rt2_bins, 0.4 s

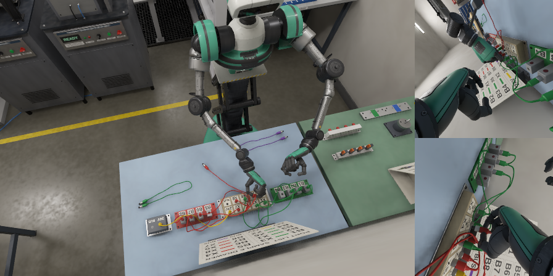R 693 -138 926, 76 -44 -47, 51 86 0, 3, tips 17 34 106, 18 58 109, 6 45 62, -10 43 56, -22 42 51. L 669 47 1041, 95 -26 -17, 27 96 1, 15, tips 17 -26 106, 17 -68 108, 6 -43 74, -10 -40 66, -21 -39 59. Base. Camera 890 -386 2021, -46 9 -88, 24 97 -3

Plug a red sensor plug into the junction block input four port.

0 127 130 122 134 124 128 255 128 128 128 128 128 128 128 128 128 128 128 128 128 128 128 128 128 128 128 128 128 216 128 128 128 128 128 128 128 128 128 128 128 128 128 128 128 128 128 128
